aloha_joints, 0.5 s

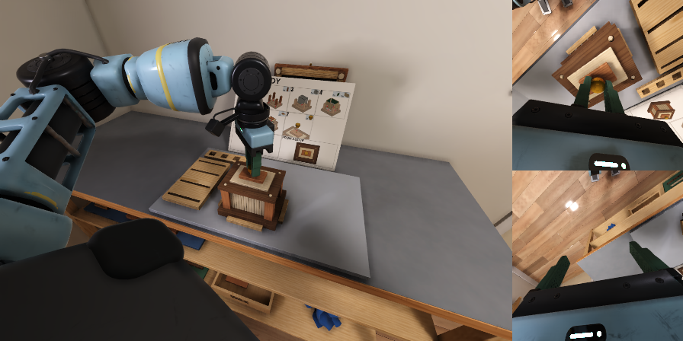R joints 154 39 -89 110 -56 102 -106, 401 -161 1140, 0 0 -100, 0 100 0, 110. L joints 144 58 -105 110 104 -91 22, 472 301 993, 0 0 -100, 47 88 0, 24. Torso joints 379. Head 40 39. Camera 190 55 1291, 59 50 -64, 64 -77 0
[2.512, 1.016, -1.835, 1.924, 1.818, -1.593, 0.390, 0.22, 2.686, 0.687, -1.552, 1.912, -0.983, 1.780, -1.848, 1.00, 0.379, 0.698, 0.688]

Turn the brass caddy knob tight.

[2.458, 1.022, -1.772, 1.924, 1.799, -1.619, -0.718, 0.17, 2.685, 0.687, -1.552, 1.913, -0.984, 1.779, -1.848, 1.00, 0.379, 0.697, 0.688]
